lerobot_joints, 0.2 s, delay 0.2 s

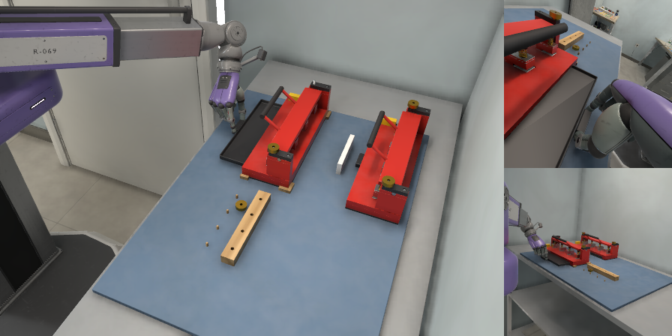R joints -56 77 186 -33 -100 150, 488 435 33, 29 1 -96, 5 -100 0, 15, tips 15 24 122, 15 77 123, 7 32 71, -8 28 65, -17 30 57. Torso joints 668. Base. Camera 975 -431 820, -33 64 -69, 89 46 0
{"j1.pos": -56.3, "j2.pos": 77.3, "j3.pos": 186.3, "j4.pos": -33.3, "j5.pos": -99.7, "j6.pos": 150.2, "grip.pos": 16, "thumb_x.pos": 15.0, "thumb_y.pos": 24.1, "thumb_z.pos": 121.7, "index_x.pos": 14.7, "index_y.pos": 77.1, "index_z.pos": 122.8, "middle_x.pos": 6.6, "middle_y.pos": 31.6, "middle_z.pos": 70.6, "ring_x.pos": -8.0, "ring_y.pos": 28.0, "ring_z.pos": 64.9, "little_x.pos": -17.1, "little_y.pos": 30.4, "little_z.pos": 56.7, "t1.pos": 668.1, "forward.pos": 0.0, "left.pos": 0.0, "turn_left.pos": 0.0}

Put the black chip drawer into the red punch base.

{"j1.pos": -53.8, "j2.pos": 77.7, "j3.pos": 208.3, "j4.pos": -34.6, "j5.pos": -98.2, "j6.pos": 147.9, "grip.pos": 0, "thumb_x.pos": 17.4, "thumb_y.pos": 46.0, "thumb_z.pos": 114.5, "index_x.pos": 17.3, "index_y.pos": 54.6, "index_z.pos": 119.1, "middle_x.pos": 6.6, "middle_y.pos": 31.6, "middle_z.pos": 70.5, "ring_x.pos": -8.2, "ring_y.pos": 28.1, "ring_z.pos": 63.5, "little_x.pos": -16.7, "little_y.pos": 30.4, "little_z.pos": 57.3, "t1.pos": 668.1, "forward.pos": 0.0, "left.pos": 0.2, "turn_left.pos": 0.0}
